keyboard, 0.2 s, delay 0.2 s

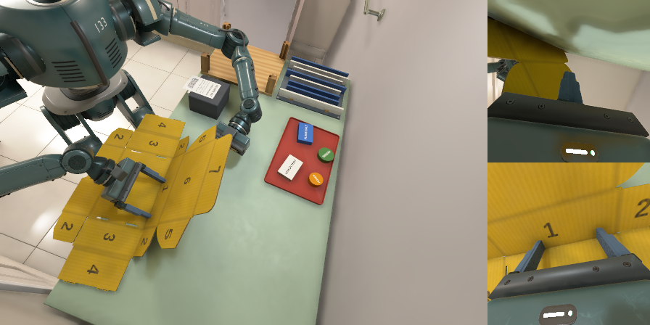R -174 673 274, 73 67 -15, -20 0 -98, 100. L -15 625 363, -52 28 -81, 84 0 -54, 0. Base. Camera 1554, 10 85 51, 99 -12 0

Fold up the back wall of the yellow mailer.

R> d16 s7 e2
